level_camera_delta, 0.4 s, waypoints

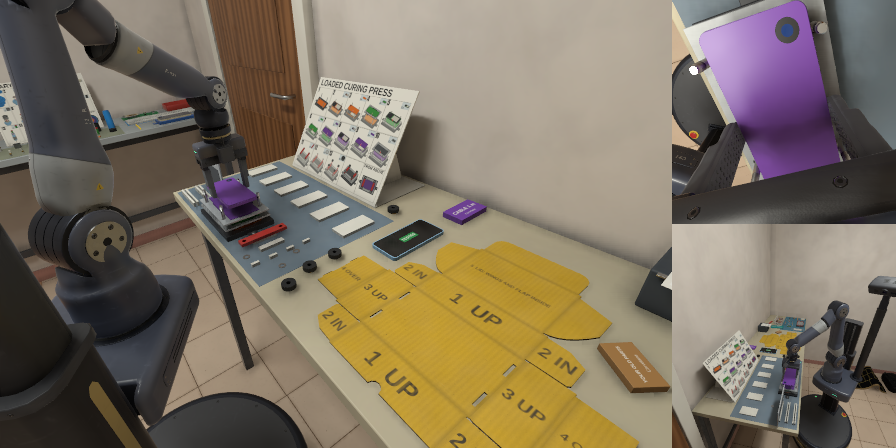R -292 356 807, 0 100 0, 81 0 59, 74. Base. Camera 445, -4 51 86, 100 7 0

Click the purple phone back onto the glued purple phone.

R513486527500500500497 B499501501
